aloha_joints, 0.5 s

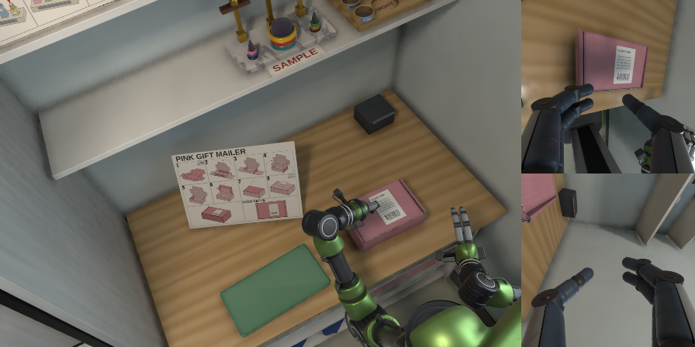R joints -63 -23 140 -66 -108 54, 382 -142 203, 90 -41 17, -6 27 96, 40, tips 0 -30 145, 12 28 147, -12 28 147. L joints 6 19 124 76 -108 128, 510 97 210, 17 -45 -87, -6 -89 45, 40, tips 0 29 146, 12 -28 146, -12 -28 146. Torso joints 508. Base. Camera 14 487 1411, 55 -13 -83, -42 -90 -14
[0.101, 0.325, 2.157, 1.323, -1.878, 2.241, 0.32, 0.000, 0.029, 0.146, 0.012, -0.028, 0.146, -0.012, -0.028, 0.146, -1.103, -0.397, 2.442, -1.154, -1.893, 0.943, 0.32, 0.000, -0.030, 0.145, 0.012, 0.028, 0.147, -0.012, 0.028, 0.147, 0.508, 0.000, 0.000, 0.000]

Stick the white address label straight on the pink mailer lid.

done
